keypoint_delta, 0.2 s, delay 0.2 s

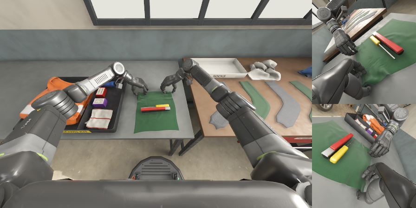R 87 546 490, -1 100 1, -100 -1 0, 41, tips 16 17 125, 21 74 125, 4 73 125, -13 73 122, -28 76 109. L -108 546 471, 1 100 0, -100 1 -9, 39, tips 15 -19 125, 21 -74 126, 4 -73 125, -12 -74 122, -28 -75 109. Base. Head 0 52. Camera 561, 0 82 58, 100 0 0

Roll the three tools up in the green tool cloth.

R497503500469501499531501499t501525495i499488498m500493499r500494500l500494500 L503504501538499503459500495t505451479i499527492m501515496r500508500l500507500 B500500500
